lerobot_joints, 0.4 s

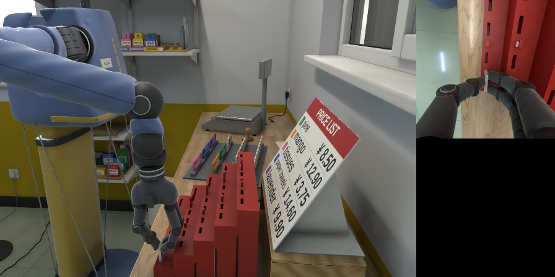R joints 109 78 -124 94 -70 2 96, 647 -722 75, 6 1 -100, 98 16 6, 0, tips 0 -11 176, 15 12 177, -15 12 177. Torso joints 834. Base. Camera 951 -1421 586, -23 92 -30, 97 24 -1
{"j1.pos": 108.6, "j2.pos": 77.9, "j3.pos": -124.3, "j4.pos": 93.6, "j5.pos": -70.3, "j6.pos": 2.0, "j7.pos": 95.7, "grip.pos": 0, "thumb_x.pos": 0.0, "thumb_y.pos": -10.6, "thumb_z.pos": 175.6, "index_x.pos": 15.2, "index_y.pos": 12.1, "index_z.pos": 177.2, "middle_x.pos": -15.2, "middle_y.pos": 11.7, "middle_z.pos": 177.3, "t1.pos": 833.8, "forward.pos": 0.0, "left.pos": 0.0, "turn_left.pos": 0.0}

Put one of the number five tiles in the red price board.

{"j1.pos": 109.1, "j2.pos": 78.1, "j3.pos": -123.8, "j4.pos": 94.0, "j5.pos": -71.2, "j6.pos": 1.9, "j7.pos": 95.8, "grip.pos": 5, "thumb_x.pos": 0.0, "thumb_y.pos": -15.7, "thumb_z.pos": 175.9, "index_x.pos": 15.2, "index_y.pos": 16.9, "index_z.pos": 177.5, "middle_x.pos": -15.2, "middle_y.pos": 16.5, "middle_z.pos": 177.6, "t1.pos": 833.6, "forward.pos": -0.1, "left.pos": -0.1, "turn_left.pos": 0.0}
